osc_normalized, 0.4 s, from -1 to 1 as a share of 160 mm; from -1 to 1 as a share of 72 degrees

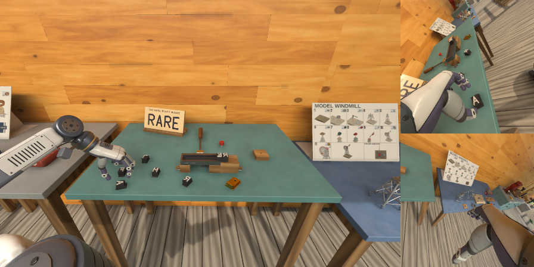R 537 -198 332, 0 0 -100, 100 0 0, 96, tips 15 -12 123, 21 106 124, 4 106 125, -13 107 122, -28 104 102. L 267 600 60, 0 0 -100, -86 50 0, 52, tips 15 -13 124, 24 -80 126, 7 -80 125, -10 -40 66, -21 -39 60. Head 42 28. Camera 117 62 483, 65 59 -47, 67 -74 0

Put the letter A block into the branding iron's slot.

[0.000, 0.000, 0.000, 0.000, 0.000, 0.000, -1.00, 0.000, 0.000, 0.000, 0.000, 0.000, 0.000, 0.000, 0.000, 0.000, 0.000, 0.000, 0.000, 0.000, 0.000, 0.000, -0.006, 0.005, -0.049, -0.001, -0.001, -0.008, 0.04, 0.000, -0.034, 0.000, 0.000, 0.034, -0.001, 0.000, 0.032, 0.000, 0.000, 0.000, 0.000, 0.000, 0.000, 0.000, 0.000, 0.000]
